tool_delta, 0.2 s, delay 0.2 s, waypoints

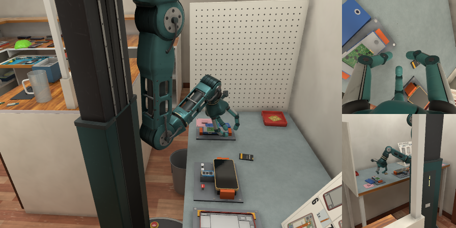R 218 563 913, 48 87 -6, 28 -22 -93, 37, tips 0 -26 152, 24 14 152, -23 14 152. Base. Camera 629, -2 47 88, 100 4 0

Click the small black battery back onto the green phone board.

R505545513502490504486t500507498i492495497m510494497 B501500500
